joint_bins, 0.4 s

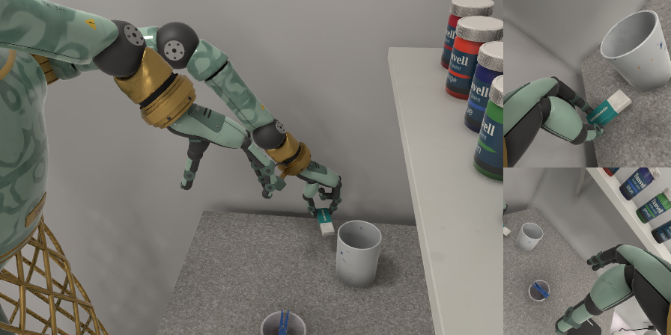R joints 152 6 44 106 -71 -45 81, 419 -33 319, 0 0 -100, 100 0 0, 81, tips 13 -10 103, 18 89 104, 3 90 105. L joints 98 10 7 63 -111 -9 110, 548 230 66, 2 -1 -100, -97 -22 -2, 9, tips 13 -23 104, 13 -52 105, 5 -37 57. Torso joints 742. Camera 517 -499 669, -12 81 -57, 99 11 -4

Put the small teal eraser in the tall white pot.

128 128 128 128 128 128 127 255 128 128 128 128 128 128 128 128 128 166 132 140 173 71 97 126 0 128 128 128 128 128 128 128 128 127 128
